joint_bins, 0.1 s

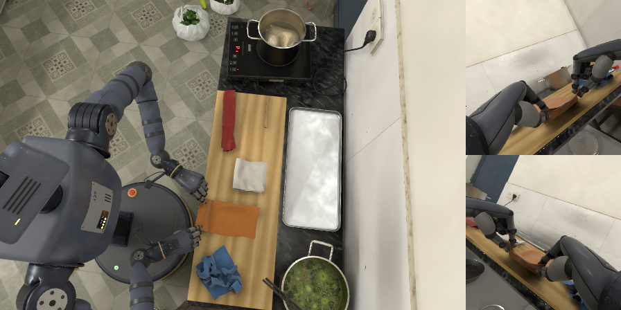R joints 48 35 -120 121 -57 -75 118, 360 4 807, 54 46 -71, 70 23 68, 0, tips 15 38 126, 17 51 126, 7 45 62, -10 43 56, -22 42 51. L joints 4 59 -70 124 -81 -41 124, 363 106 807, 56 -46 -69, -68 23 -70, 0, tips 15 -37 126, 17 -52 126, 7 -45 63, -10 -43 56, -22 -42 51. Torso joints 681. Base. Camera 484 -89 2007, -2 31 -95, 99 11 1

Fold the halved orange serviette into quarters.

135 130 132 135 145 133 125 0 128 128 128 128 128 128 128 128 128 128 128 128 128 128 128 136 131 129 135 157 132 110 0 128 128 128 128 128 128 128 128 128 128 128 128 128 128 128 127 128 128 128
